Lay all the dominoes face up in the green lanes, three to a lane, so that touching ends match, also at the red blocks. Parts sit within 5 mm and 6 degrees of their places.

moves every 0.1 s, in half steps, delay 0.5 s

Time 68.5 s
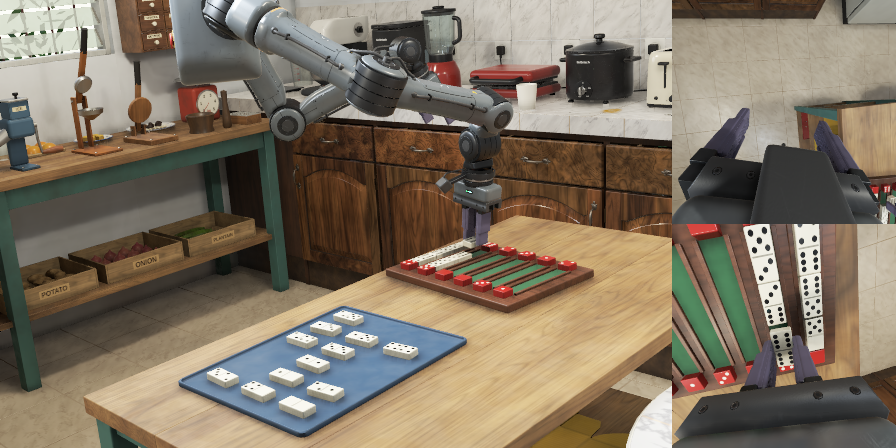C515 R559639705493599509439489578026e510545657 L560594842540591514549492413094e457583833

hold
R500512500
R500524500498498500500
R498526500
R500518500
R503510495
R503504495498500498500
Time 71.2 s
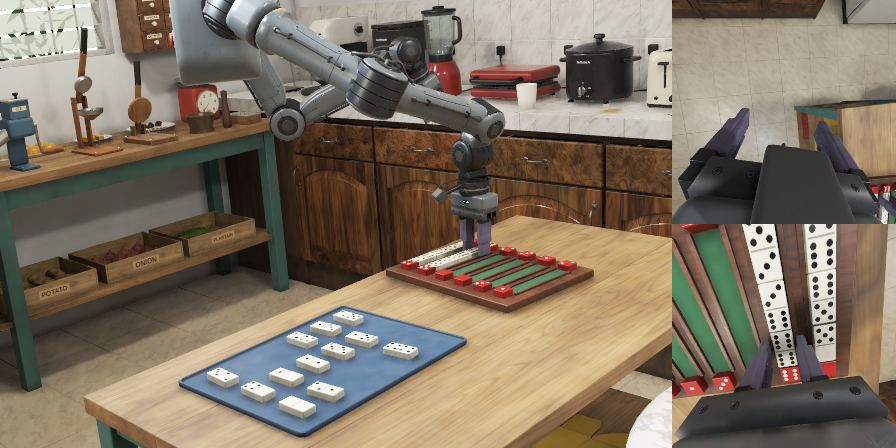C515 R560645704500600499438500579036e510546659 L560594842540591514549492413094e457583833

R466482456500484500500
R453496439502480500500
R442502427500476500500
R437500419500474500500
R437500419500472502500
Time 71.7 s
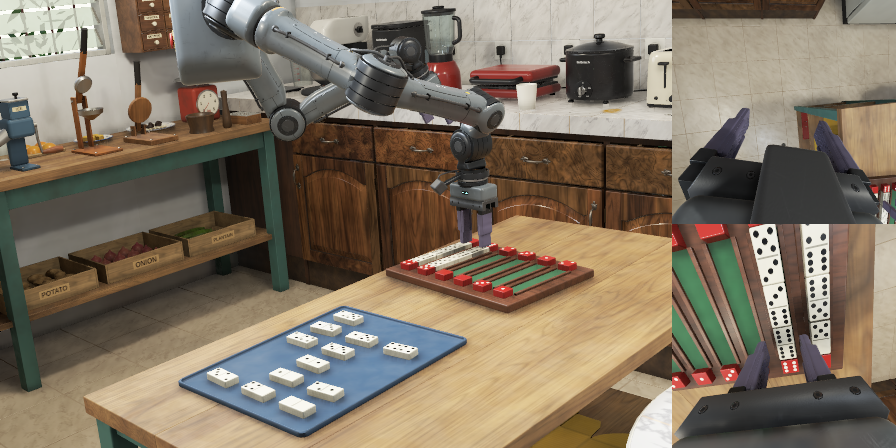C515 R559638703500600499437501578044e510544655 L560594842540591514549492413094e457583833

R438500418500472502500
R437500419500472500500
R438500418500472500500
R438500418502472500500
R438500418502472500500
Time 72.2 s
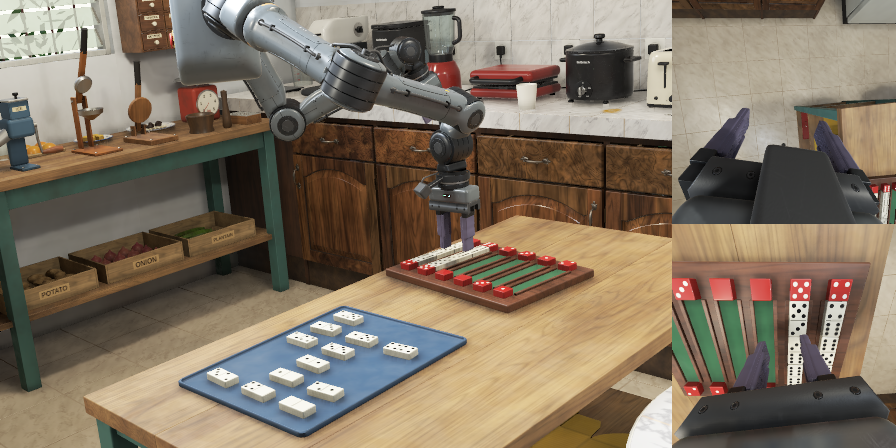C515 R545636686500600499423501564044e498539638 L560594842540591514549492413094e457583833

R438500418500472500500
R437500419500472500500
R437500419500472500500
R438500418500474500500
R438500418500474500500
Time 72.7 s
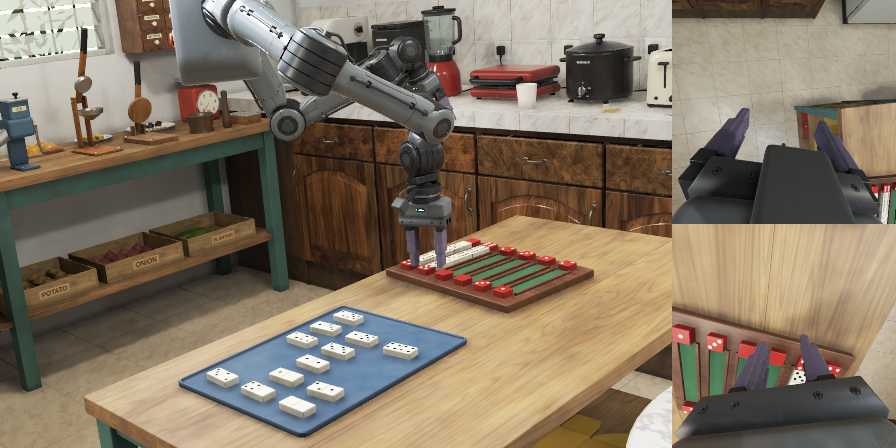C515 R528636663500600500409500541044e481527622 L560594842540591514549492413094e457583833

R438500418500472500500
R437500419500472500500
R437500419500472500500
R438500418500472500500
R438500416500472500500e472468498
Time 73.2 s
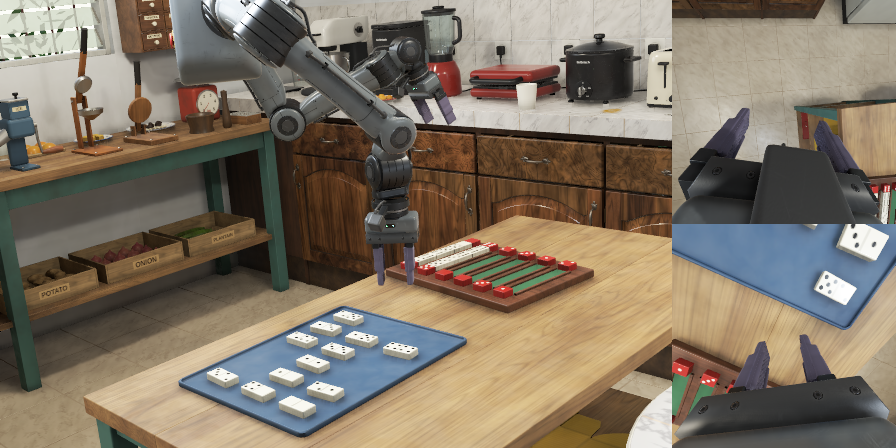C515 R510636640500600500401500515044e466513613 L560594842540591514549492413094e457583833

R438500418500472500500
R437500419500472500500
R435498419500472500500
R438500418500472500500
R438504418498472500500
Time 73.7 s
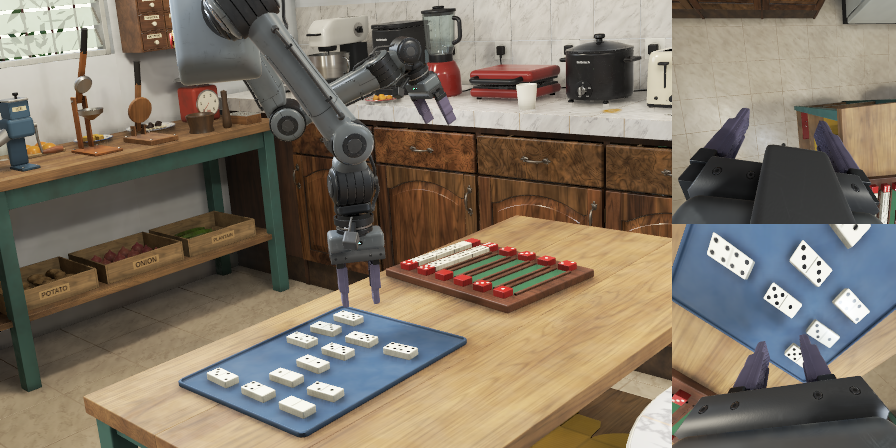C515 R493636617500600500401500488044e457500612 L560594842540591514549492413094e457583833

R437506419498472500500
R437512419500474500500
R439518420500474500500
R442520425500474500500
R450518436500478500500
